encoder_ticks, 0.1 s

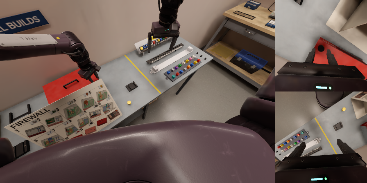R joints 135 27 -132 89 -74 39 142, 536 -202 340, 0 0 -100, 0 100 0, 110. L joints 109 29 -133 84 -58 20 -162, 557 215 133, 0 0 -100, -81 59 -1, 39. Torso joints 812. Base. Camera 123 -11 665, 48 -8 -87, -17 -99 0
3587,2358,548,3058,1208,2496,3667,110,3292,2373,532,2999,1392,2276,206,39,812,0,0,2048

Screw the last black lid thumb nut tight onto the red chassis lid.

3587,2357,548,3057,1208,2497,3668,110,3322,2419,523,3007,1371,2287,205,39,812,0,0,2048
